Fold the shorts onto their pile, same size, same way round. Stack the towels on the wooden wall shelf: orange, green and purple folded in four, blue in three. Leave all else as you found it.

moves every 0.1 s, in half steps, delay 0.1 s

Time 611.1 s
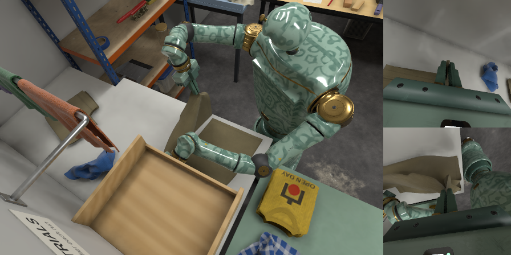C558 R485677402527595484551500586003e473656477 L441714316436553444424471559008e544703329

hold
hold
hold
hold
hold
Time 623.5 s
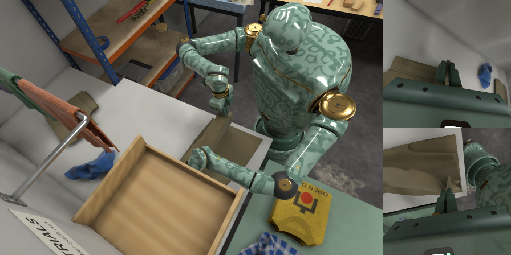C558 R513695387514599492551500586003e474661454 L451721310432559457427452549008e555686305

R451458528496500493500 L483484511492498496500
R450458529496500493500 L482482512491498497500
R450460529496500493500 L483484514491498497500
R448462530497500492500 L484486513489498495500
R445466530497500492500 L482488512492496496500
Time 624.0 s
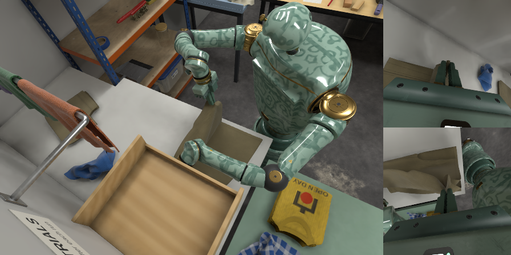C558 R499685394521597488551500586003e473658468 L446716313435558451425459552008e548684311

R443472531496500493500 L481488511492496496500
R446488534496500493500 L483492511492498496500
R448502534497500495500e501520533 L488496511493500497500
R460516527 L490500507496500501500
R476520518 L493500504
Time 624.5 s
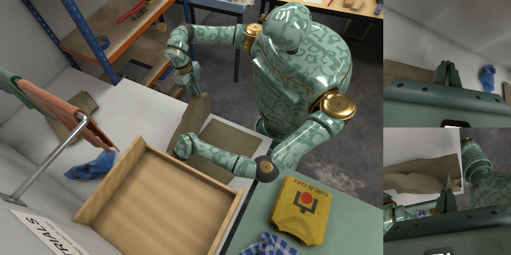C558 R483680403527595484551500586003e473660479 L441714316438556445422466553008e542682319

R489514509 L498500501
hold
hold
R503500501
hold
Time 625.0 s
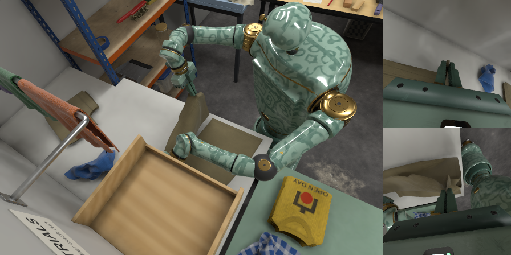C558 R481683405527595484551500586003e473661480 L440715316438556445422466553008e542682319

hold
hold
hold
hold
hold
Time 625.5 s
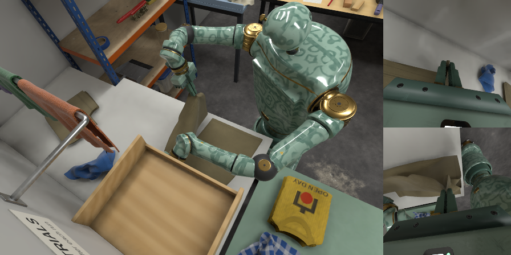C558 R481683405527595484551500586003e473661480 L440715316438556445422466553008e542682319

hold
hold
hold
hold
hold
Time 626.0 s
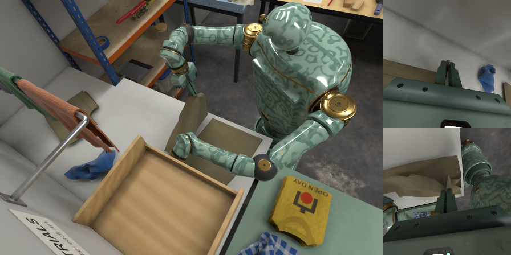C558 R481683405527595484551500586003e473661480 L440715316438556445422466553008e542682319

hold
hold
hold
hold
hold
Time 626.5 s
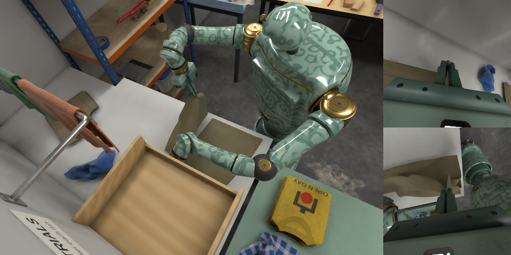C558 R481683405527595484551500586003e473661480 L440715316438556445422466553008e542682319

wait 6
R509504496 L500500500502500499500
R518514491501500502500
R528522484503500505500 L501502502503500501500
R537528480503500505500 L503504501506500501500
R543530478503500508500 L508506497507500503500
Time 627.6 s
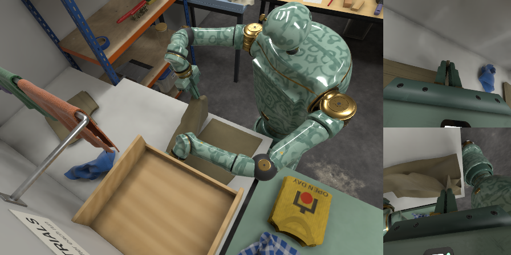C558 R485687402525596486551500586003e473662478 L440715317438557446422465552008e542682319

R543528478503500508500 L513506494508502504500
R543526478504500507500 L519506489509502506500
R544526480504500507500 L522506486509502503500
R544528480504500507500 L523508487509502503500
R543530481504500507500 L521510491511502505500
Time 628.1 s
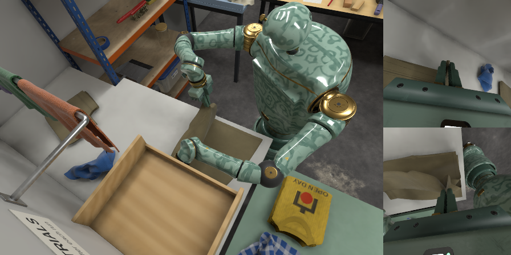C558 R497695396518598490551500586003e472665469 L445718314435559452424458550008e547685313

R540532481504500507500 L518510491509502506500
R539532479506500508500 L515510490509504506500e522502476
R537534480504500509500 L516512492511504505500
R538534482503500508500e505518458 L516514492511502505500
R538536482504500507500 L516514492509502503500
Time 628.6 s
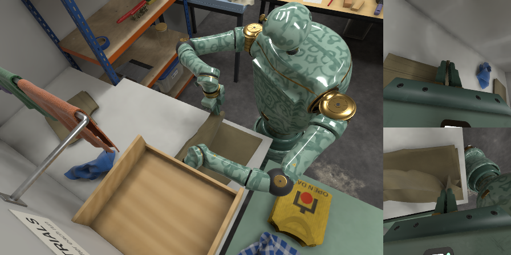C558 R507704391510599494551500586003e473668459 L449721311431560459428450548008e554686306

R538536482504500507500 L516514492509502503500
R537536480504500507500 L518514491511504505500
R537536480503500508500 L517516489509502506500
R535536481503500508500 L516518492508502504500
R534536482504500507500 L516518492509502503500
